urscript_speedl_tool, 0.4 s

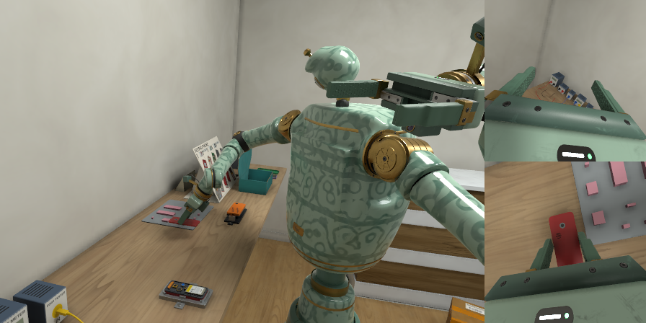R -192 536 1180, -51 85 13, 24 0 97, 50. L 144 14 380, -94 7 -34, -34 -16 93, 110. Base. Camera 608, 2 24 97, 100 -6 0

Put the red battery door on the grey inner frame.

speedl(in_tool([-0.092, -0.205, -0.060, 0.00, 0.00, 0.00]), a=5) # right
rq_move(147) # right
speedl(in_tool([0.000, 0.000, 0.000, 0.00, 0.00, 0.00]), a=5) # left
rq_move(0) # left
set_base([0.000, 0.000, 0.000])
